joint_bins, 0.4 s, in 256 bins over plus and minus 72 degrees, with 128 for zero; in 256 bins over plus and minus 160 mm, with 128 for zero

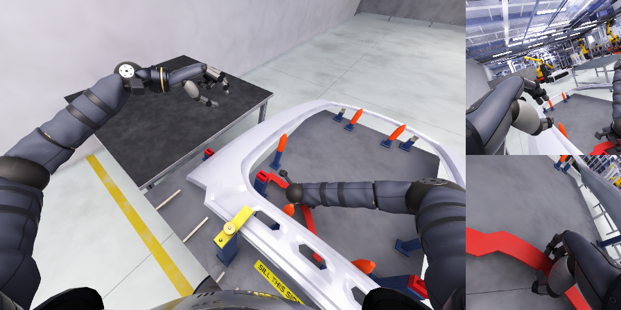R joints 60 43 -110 95 33 -83 144, 454 -309 32, 0 0 -100, 38 -92 0, 19, tips 18 22 108, 17 68 108, 7 45 63, -10 42 56, -22 42 51. L joints 68 43 -57 93 129 -44 -34, 558 38 498, -4 -72 -69, -38 65 -66, 30, tips 15 -24 124, 24 -69 125, 6 -70 125, -10 -40 66, -21 -39 60. Torso joints 772. Base. Head 0 50. Camera 128 0 759, 64 0 -77, 0 -100 0

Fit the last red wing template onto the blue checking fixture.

138 140 128 136 132 129 119 11 128 128 128 128 128 128 128 128 128 128 128 128 128 128 128 128 128 128 128 128 128 128 80 128 128 128 128 128 128 128 128 128 128 128 128 128 128 128 127 128 128 128 128 128
